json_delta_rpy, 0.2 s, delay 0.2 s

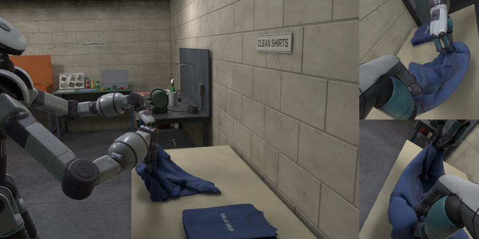R 643 -79 142, 1 2 -100, 43 90 2, 1, tips 20 47 152, 33 67 155, 6 71 155. L 711 182 234, 3 -4 -100, -41 91 -5, 0, tips 22 -51 151, 31 -69 156, 6 -63 152. Base. Camera 233 -1720 774, 33 92 -22, 94 -34 -3

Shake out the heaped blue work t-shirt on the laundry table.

{"right": {"position": {"x": -1.7, "y": -14.3, "z": 23.4}, "rotation": {"roll": 1.2, "pitch": -0.7, "yaw": -2.9}, "grip": 0.00, "middle": {"middle_x": -0.3, "middle_y": -1.0, "middle_z": -0.5}}, "left": {"position": {"x": 0.9, "y": -0.8, "z": 8.7}, "rotation": {"roll": -0.9, "pitch": -0.8, "yaw": 0.4}}}
